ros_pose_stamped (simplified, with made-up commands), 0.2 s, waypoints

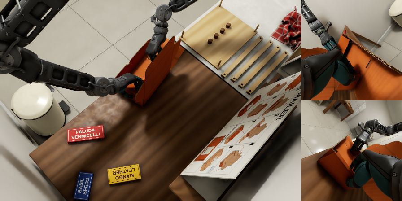R 124 -176 62, 35 30 -89, -43 89 13, 33, tips 15 22 124, 21 71 125, 4 70 125, -12 67 122. L 37 5 36, 49 10 -87, -26 96 -4, 0, tips 17 -33 123, 21 -46 124, 4 -43 122, -12 -43 120. Base. Camera 580 -443 1079, -34 27 -90, 53 84 5
right_pose: {position: {x: 0.1239, y: -0.1761, z: 0.0622}, orientation: {x: -0.203, y: 0.950, z: 0.115, w: 0.208}}
right_gripper: {position: 0.0332}
right_thumb: {thumb_x: 0.0153, thumb_y: 0.0223, thumb_z: 0.1237}
right_index: {index_x: 0.0210, index_y: 0.0711, index_z: 0.1255}
right_middle: {middle_x: 0.0038, middle_y: 0.0700, middle_z: 0.1252}
right_ring: {ring_x: -0.0125, ring_y: 0.0669, ring_z: 0.1217}
left_pose: {position: {x: 0.0374, y: 0.0051, z: 0.0355}, orientation: {x: -0.133, y: 0.957, z: 0.014, w: 0.258}}
left_gripper: {position: 0.0000}
left_thumb: {thumb_x: 0.0166, thumb_y: -0.0328, thumb_z: 0.1230}
left_index: {index_x: 0.0213, index_y: -0.0456, index_z: 0.1240}
left_middle: {middle_x: 0.0045, middle_y: -0.0433, middle_z: 0.1222}
left_ring: {ring_x: -0.0119, ring_y: -0.0427, ring_z: 0.1196}
base: {forward: 0.0000, left: 0.0000, turn_left: 0.000}

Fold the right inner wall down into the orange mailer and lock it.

right_pose: {position: {x: 0.1311, y: -0.1792, z: 0.0518}, orientation: {x: -0.205, y: 0.946, z: 0.098, w: 0.229}}
right_gripper: {position: 0.0163}
right_thumb: {thumb_x: 0.0154, thumb_y: 0.0273, thumb_z: 0.1238}
right_index: {index_x: 0.0210, index_y: 0.0681, index_z: 0.1249}
right_middle: {middle_x: 0.0038, middle_y: 0.0688, middle_z: 0.1252}
right_ring: {ring_x: -0.0125, ring_y: 0.0669, ring_z: 0.1218}
left_pose: {position: {x: 0.0375, y: 0.0054, z: 0.0330}, orientation: {x: -0.132, y: 0.957, z: 0.013, w: 0.258}}
left_thumb: {thumb_x: 0.0226, thumb_y: -0.0615, thumb_z: 0.1102}
left_index: {index_x: 0.0180, index_y: -0.0270, index_z: 0.1141}
left_middle: {middle_x: 0.0055, middle_y: -0.0331, middle_z: 0.1149}
left_ring: {ring_x: -0.0116, ring_y: -0.0428, ring_z: 0.1198}
base: {forward: 0.0000, left: -0.0001, turn_left: 0.000}
